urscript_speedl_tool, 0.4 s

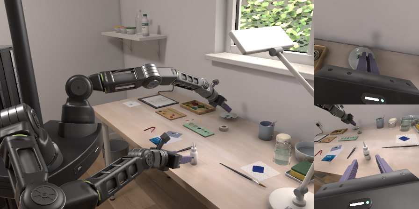R 75 557 986, 55 39 73, 80 0 -60, 58. L 388 577 1546, 67 66 35, 46 0 -89, 7. Camera 636, -1 33 95, 100 3 0

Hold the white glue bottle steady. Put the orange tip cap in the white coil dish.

speedl(in_tool([0.000, 0.000, 0.000, 0.00, 0.00, 0.00]), a=5) # right
rq_move(120) # right
speedl(in_tool([-0.035, -0.018, 0.043, 0.01, 0.03, 0.00]), a=5) # left
rq_move(238) # left
